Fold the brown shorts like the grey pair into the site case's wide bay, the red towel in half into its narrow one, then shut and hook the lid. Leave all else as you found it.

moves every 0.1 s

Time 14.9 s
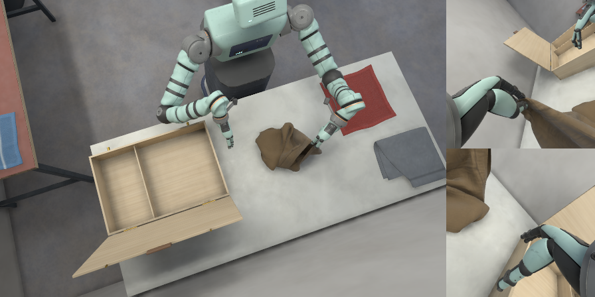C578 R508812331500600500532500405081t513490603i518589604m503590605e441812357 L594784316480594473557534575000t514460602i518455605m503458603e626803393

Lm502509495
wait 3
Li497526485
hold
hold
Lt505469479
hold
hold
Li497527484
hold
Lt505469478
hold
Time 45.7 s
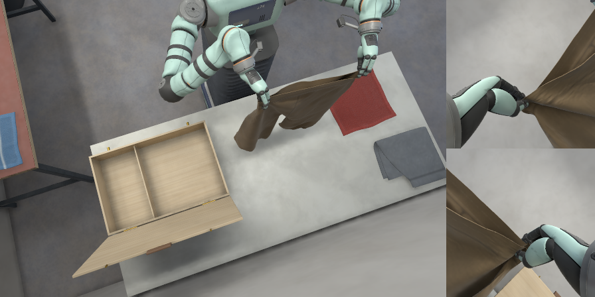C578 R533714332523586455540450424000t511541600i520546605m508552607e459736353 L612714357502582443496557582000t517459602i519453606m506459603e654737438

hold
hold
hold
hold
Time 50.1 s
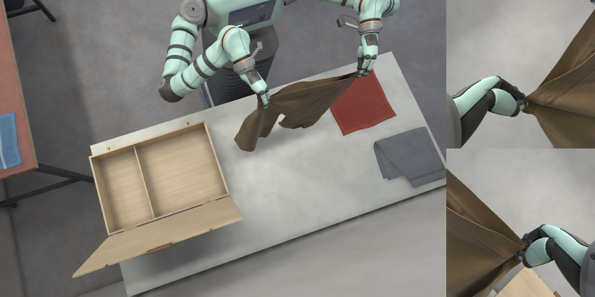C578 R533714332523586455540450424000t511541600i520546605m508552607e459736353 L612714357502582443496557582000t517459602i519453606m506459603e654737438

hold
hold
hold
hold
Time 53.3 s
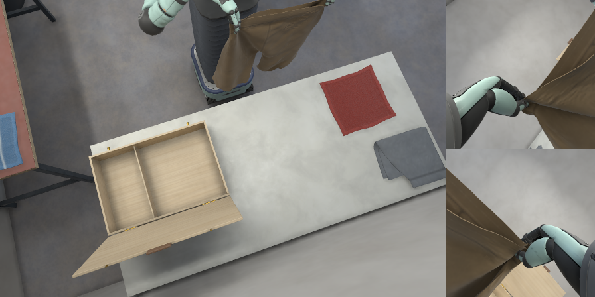C578 R512713398523586455540449424000t511541600i520546605m508552607e438736419 L590713423502582443496557582000t517459602i519453606m506459603e634737503

B471500500
B483500500
hold
hold
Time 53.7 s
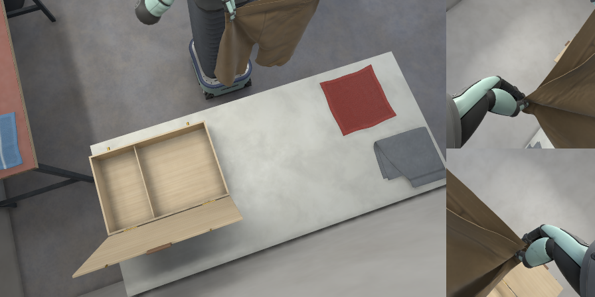C578 R509713407523586455540449424000t511541600i520546605m508552607e436736427 L587713431502582443496557582000t517459602i519453606m506459603e631738511

hold
hold
hold
hold
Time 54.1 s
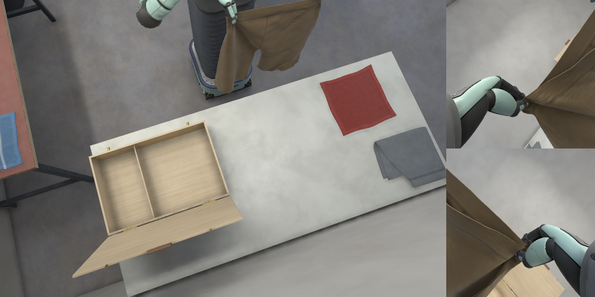C578 R510714404523586455540450424000t511541600i520546605m508552607e436736427 L588714429502582443496557582000t517459602i519453606m506459603e631737511

hold
hold
hold
hold
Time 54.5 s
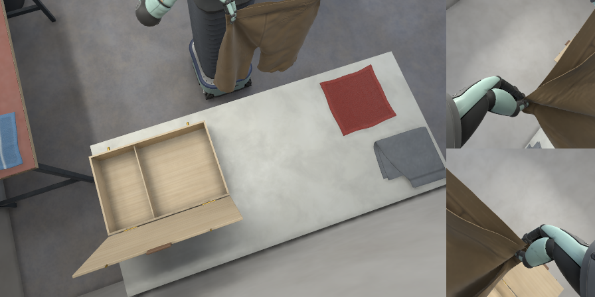C578 R509714405523586455540450424000t511541600i520546605m508552607e436736427 L588714430502582443496557582000t517459602i519453606m506459603e631737511

L499498501
hold
R498501503e492496502 L499501503e502499503
R499509501e483492504 L499508502e504500508
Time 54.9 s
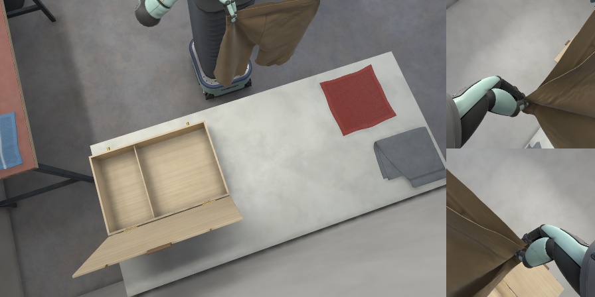C578 R510715405523586455540450424000t511541600i520546605m508552607e434735427 L588715430502582443496557582000t517459602i519453606m506459603e631737512

R499517500e481496504 L499517500e504505509
R499523499501500500500e482501504 L500523499e505510508
R499522499e486505502 L500522499e504512506
R499517501e491507502 L500517501e503511503
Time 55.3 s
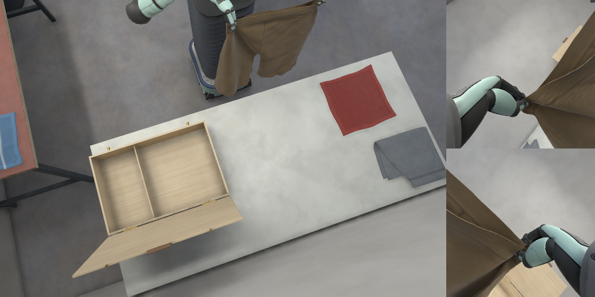C578 R510724404523587456540450423000t511541600i520546605m508552607e427735429 L588723429502582443496557582000t517459602i519453606m506459603e633741516

R499511502e494506501 L500512502501500500500e501509502
R498515502e494508501 L499515503e502512502
R498518502e494511500 L499518502e502516501
R498519501e495511500 L499519501e503517501
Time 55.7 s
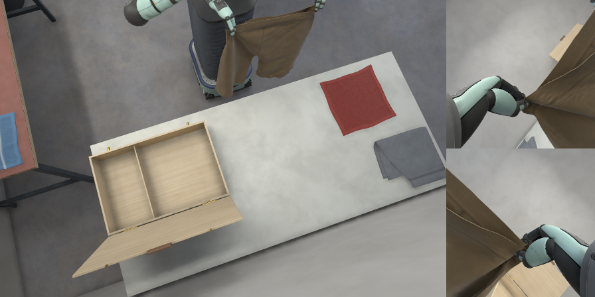C578 R510733404523587456540450423000t511541600i520546605m508552607e424739429 L588733429502583444496556583000t517459602i519453606m506459603e634746517

R499516501e495509500 L499516502499500500500e502514502
R499511503e495506501 L499512503e502511502
R498506505e496503502 L498506504e501508500
R497500504499500500500e497500503 L498500504e500504499
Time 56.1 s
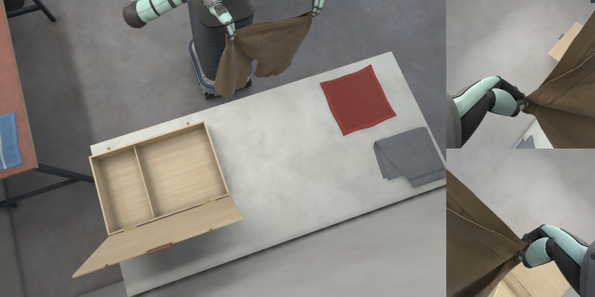C578 R510739405523587456540450423000t511541600i520546605m508552607e422741430 L588739429502582443496557582000t517459602i519453606m506459603e635751518

R498497503 L499497503
hold
hold
hold
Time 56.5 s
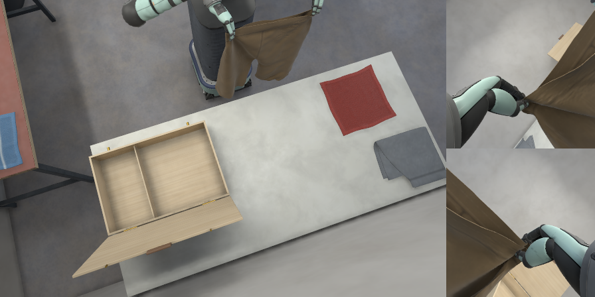C578 R509739405523586455540449424000t511541600i520546605m508552607e421741430 L588738430502582443496557582000t517459602i519453606m506459603e635751518

hold
R499508500501500500500 L500508501501500500500
R499518500502500500500 L499518500502500500500
R499527500502500501500 L499527500504500500500
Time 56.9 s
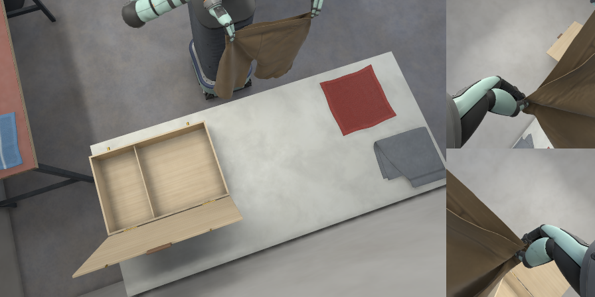C578 R509742405523587456540450423000t511541600i520546605m508552607e421742430 L588741430502583444496556583000t517459602i519453606m506459603e635752519

R499534501503500502500 L500535500505500500500
R499538501503500502500 L500538501505500500500
R499538500503500501500 L499538501505500500500
R499537500504500501500 L499537500505500500500
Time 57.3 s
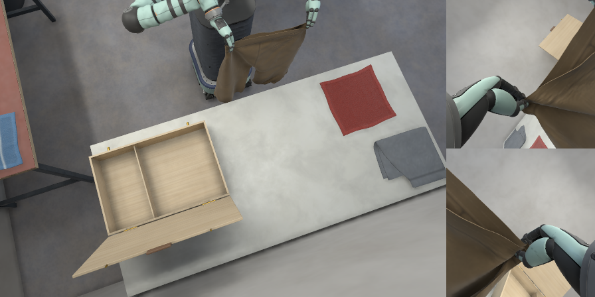C578 R509760405521589460541455421000t511541600i520546605m508552607e419749429 L588760430501587450496550587000t517459602i519453606m506459603e637757522

R499537500504500502500 L500537499506500500500
R499537500503500502500 L500537500506500500500
R499536500503500501500 L500536500505499500500
R499536500503500501500 L500536500505499500500
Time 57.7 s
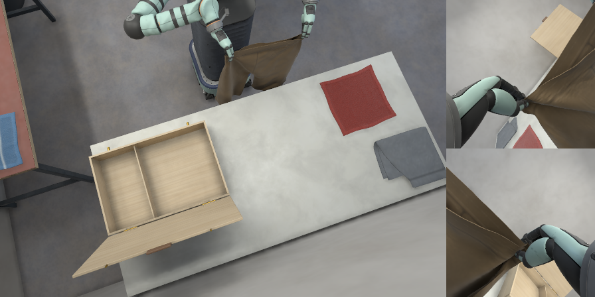C578 R510777404519592465542460419000t511541600i520546605m508552607e418758427 L588777429502590457496543590000t517459602i519453606m506459603e637763521

R499536499503500502500 L500536499506500500500
R500535500504500502500 L500535499506500500500
R500535499504500502500 L500535499505500500500
R500536497503500502500 L501536497504500500500
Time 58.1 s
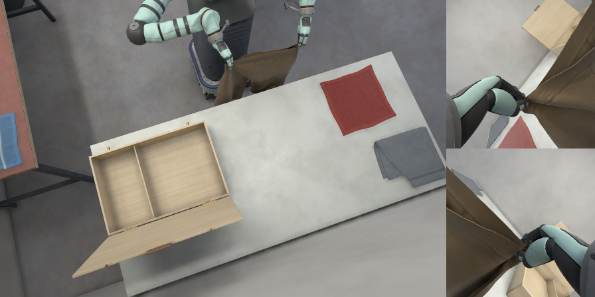C578 R510794404516594470543466417000t511541600i520546605m508552607e418767426 L588794428501594465496535594000t517459602i519453606m506459603e638770520

R502537494502500501500 L502537494504500500500
R503538490503500501500 L503537490503500500500
R504537487503499501500 L504537487503500500500
R504535484503500502500 L505535484503500500500
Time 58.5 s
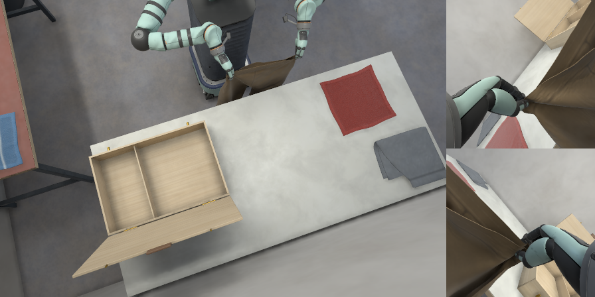C578 R511809400514595473544470415000t511541600i519546605m508552607e419778426 L589809425501595469496531595000t517459602i519453606m506459603e636781517

R505531482503500502500 L506531482503500500500
R506526480502500501500 L507526481503500499500
R507521478502500501500 L507521479503500499500
R507518476502500501500 L508517476503500500500
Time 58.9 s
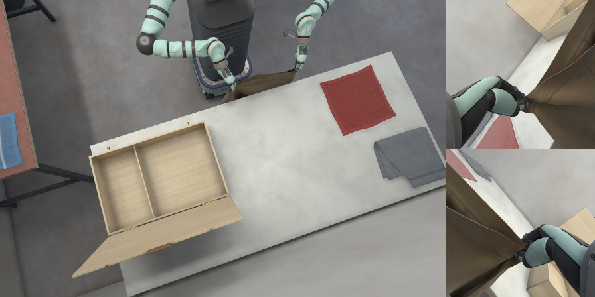C578 R514823392512597478545475414000t511541600i519546605m508552607e423785425 L592823416501597475496525597000t517459602i519453606m506459603e633789510

R508516472502500501500 L509516473502499500500
R510514468502500501500e518503495 L510514469502499500500
R511512465502500501500e522501494 L511511465502500500500
R512509462502500501500e525501494 L513509462502500500500
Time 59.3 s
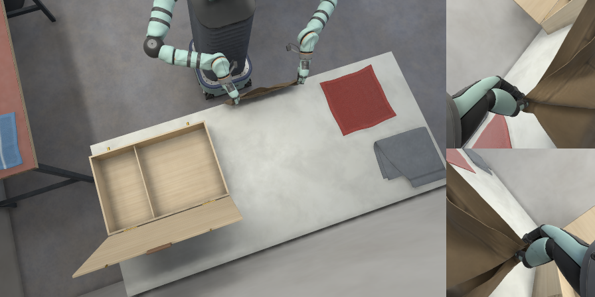C578 R518832377509598482545480413000t511541600i519546605m508552607e431787423 L597832401501598479496521598000t517459602i519453606m506459603e628792500

R512506461502500501500e528500494 L513507462502500500500
R510502467 L511502467502500500500
R507499475500500500500 L508499476
R503497487 L504497488
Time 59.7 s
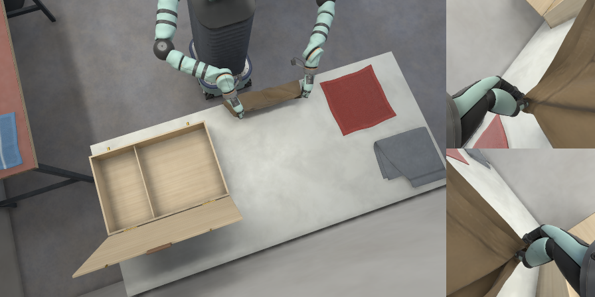C578 R523835362508599485546483413000t511541600i519546605m508552607e441787421 L601835387500599483496517598000t517458602i519453606m506459603e621792489

hold
L500496501
hold
R499498500
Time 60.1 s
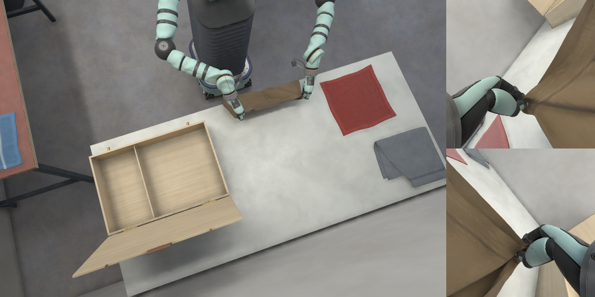C578 R523835362508598485546482413000t511541600i519546605m508552607e442787421 L602835386500598482496518598000t517459602i519453606m506459603e621792488

hold
hold
hold
hold
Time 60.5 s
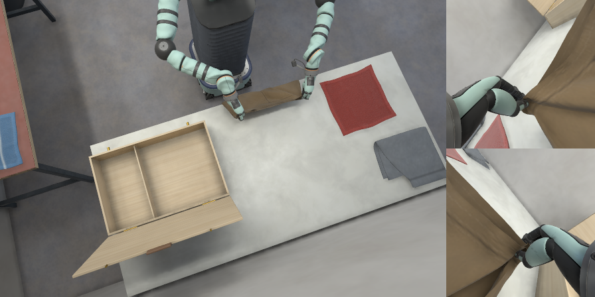C578 R523835361508598485546482413000t511541600i519546605m508552607e442787421 L602835386500598482496518598000t517459602i519453606m506459603e621792488

hold
hold
hold
hold
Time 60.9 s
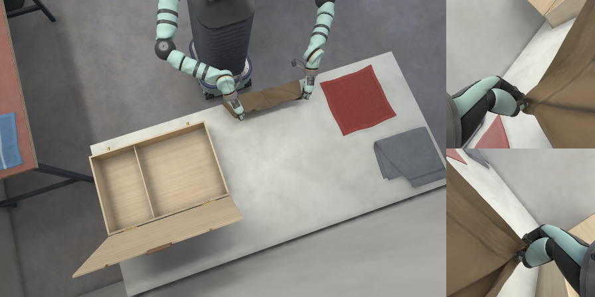C578 R523835361508598484546482413000t511541600i519546605m508552607e442787421 L602835386500598482496518598000t517459602i519453606m506459603e621792488

hold
hold
hold
hold
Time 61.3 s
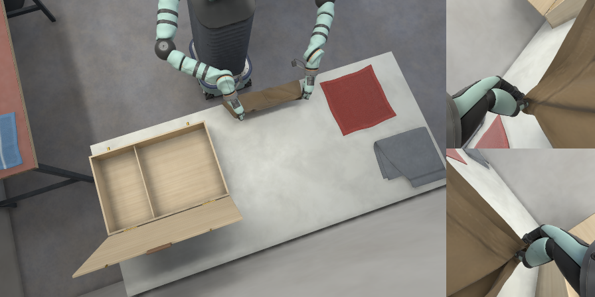C578 R523835361508598484546482413000t511541600i519546605m508552607e442787421 L602835386500598482496518598000t517459602i519453606m506459603e621792488

hold
hold
hold
hold
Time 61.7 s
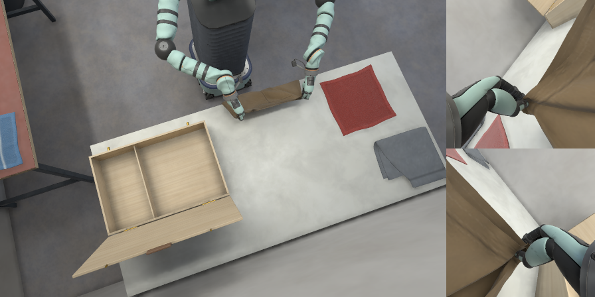C578 R523835361508598484546482413000t511541600i519546605m508552607e442787421 L602835386500598482496518598000t517459602i519453606m506459603e621792488

hold
hold
hold
hold
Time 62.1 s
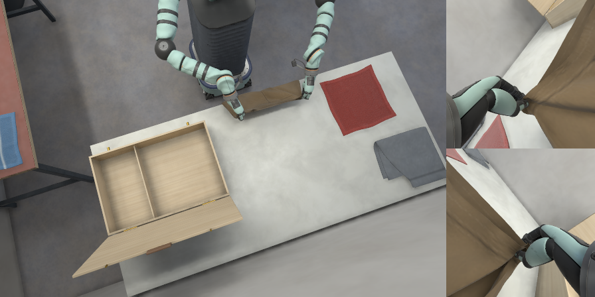C578 R523835361508598484546482413000t511541600i519546605m508552607e442787421 L602835386500598482496518598000t517459602i519453606m506459603e621792488

hold
hold
hold
hold
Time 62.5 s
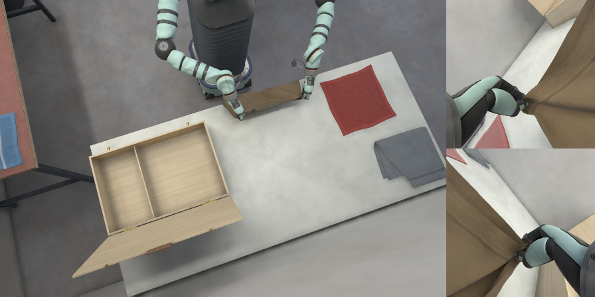C578 R523835361508598484546482413000t511541600i519546605m508552607e442787421 L602835386500598482496518598000t517459602i519453606m506459603e621792488

hold
hold
hold
hold
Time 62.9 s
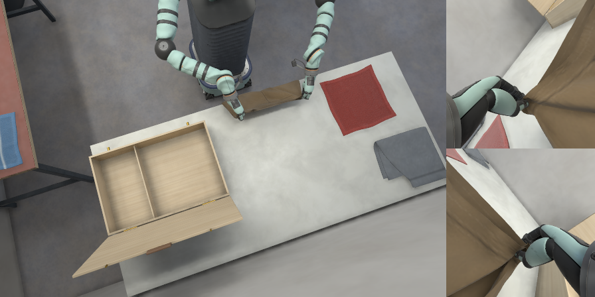C578 R523835361508598484546482413000t511541600i519546605m508552607e442787421 L602835386500598482496518598000t517459602i519453606m506459603e621792488

hold
hold
hold
hold
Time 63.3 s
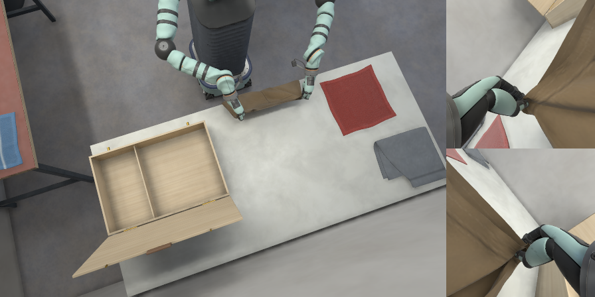C578 R523835361508598484546482413000t511541600i519546605m508552607e442787421 L602835386500598482496518598000t517459602i519453606m506459603e621792488

hold
hold
hold
hold
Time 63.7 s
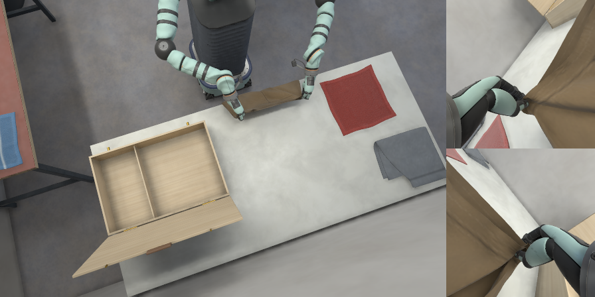C578 R523835361508598484546482413000t511541600i519546605m508552607e442787421 L602835386500598482496518598000t517459602i519453606m506459603e621792488

hold
hold
hold
hold
B501500500
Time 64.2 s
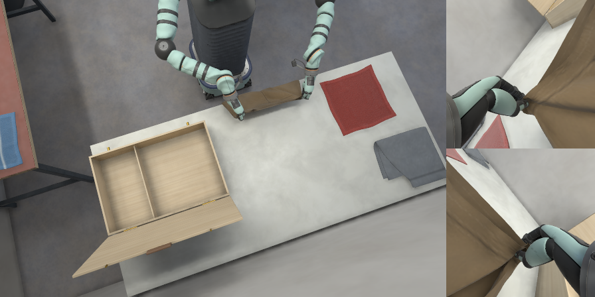C578 R523835361508598484546482413000t511541600i519546605m508552607e442787421 L602835386500598482496518598000t517459602i519453606m506459603e621792488

B506500500
B515500500
B525500500
B533500500
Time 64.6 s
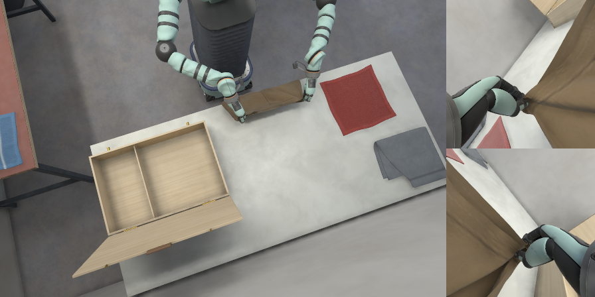C578 R525834356508598484546482413000t511541600i519546605m508552607e444787415 L603834381501598482496518598000t517459602i519453606m506459603e622793482

B541499500
B547499500
B552499500
B556500500
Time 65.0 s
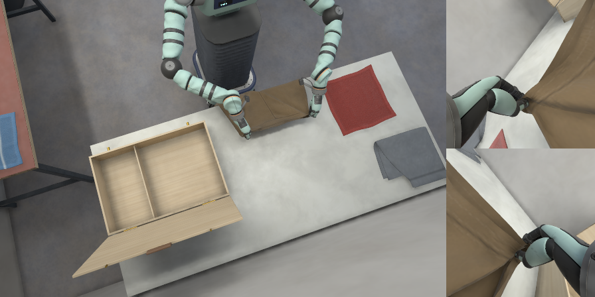C578 R531835336508598484546482413000t511541600i519546605m508552607e450787396 L610835361500598482496518598000t517458602i519453606m506459603e629792463

B559500500
B559499500
B557499501
B554500501
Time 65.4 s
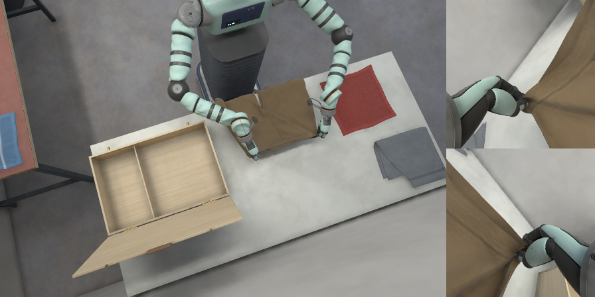C578 R538835314508598485546483413000t511541600i519546605m508552607e458787371 L617835339500598482496518598000t517458602i519453606m506459603e637792439

B550500500
B545499500
B538499500
B529500500
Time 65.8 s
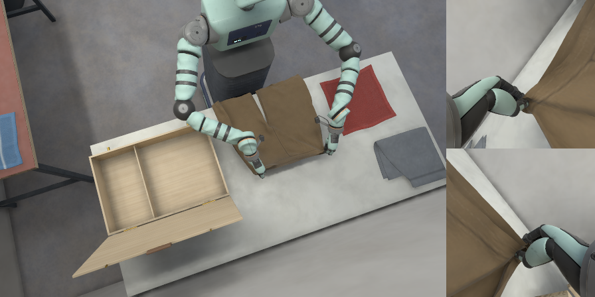C578 R545835294508598485546482413000t511541600i519546605m508552607e463787352 L624835319500598482495518598000t517458602i519453606m506459603e643792420

B520500500
B511500500
hold
hold
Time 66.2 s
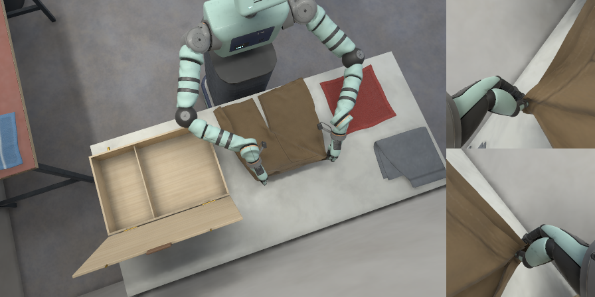C578 R547835287508598484546482413000t511541600i519546605m508552607e465787347 L626835311500598482495518598000t517458602i519453606m506459603e645792414

hold
hold
hold
hold
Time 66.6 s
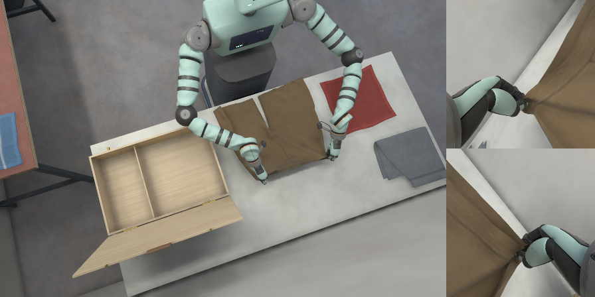C578 R547835287508598485546482413000t511541600i519546605m508552607e466787347 L626835312500598482495518598000t517458602i519453606m506459603e645792414

hold
hold
hold
hold
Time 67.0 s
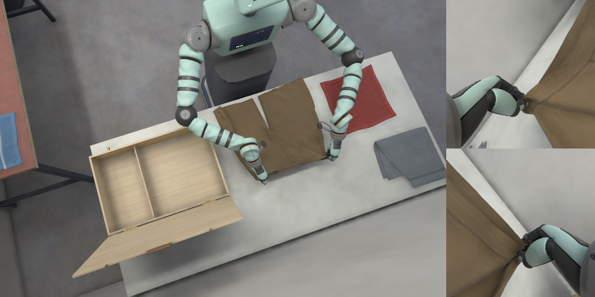C578 R547834287508598484546482413000t511541600i519546605m508552607e465787347 L626835312500598482495518598000t517458602i519453606m506459603e645792414

L499498501
R500499500 L500498500
R501502497 L501501497
R501506494501500500500 L502506493501500500500
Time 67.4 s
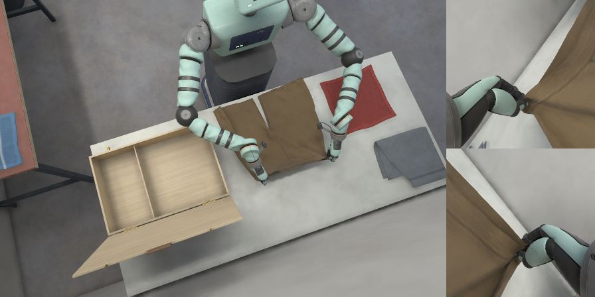C578 R547835286508598484546482413000t511541600i519546605m508552607e466787347 L626835311500598482495518598000t517458602i519453606m506459603e644793414

R503511490502500501500 L503511489502500500500
R504516486502501501500 L504515486502500499500
R504518486502501501500 L504518486502501499500
R503519488 L504519487503501500500
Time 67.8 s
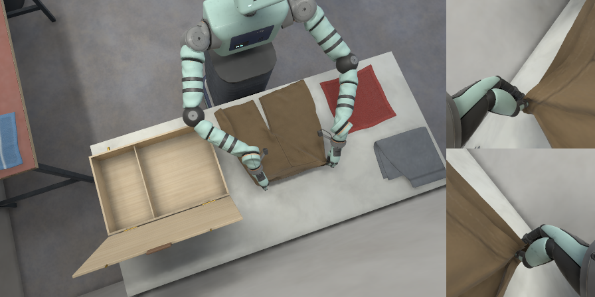C578 R549843280507599488545486412000t511541600i519546605m508552607e474790347 L628842305501599486496514599000t517458602i519453606m506459603e638794407

R503519490502500501500 L503520489503500500500
R503520492503500502500 L502520491503500500500
R502516494502500502500 L502516494503500499500
R501511497501500501500 L501511497
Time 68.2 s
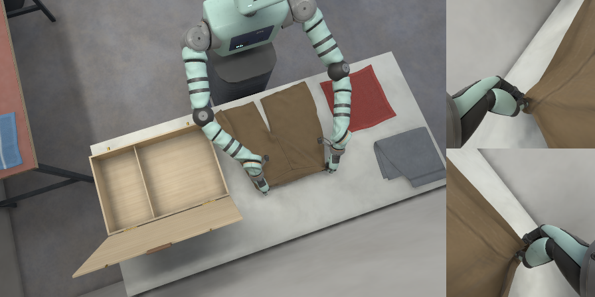C578 R551852276504600492546491412000t511541600i519546605m508552607e483793348 L629852300500600491497509600000t517458602i519453606m506459603e629796400

R499505500 L500505500501499500500
R499500501 L499500502
hold
hold
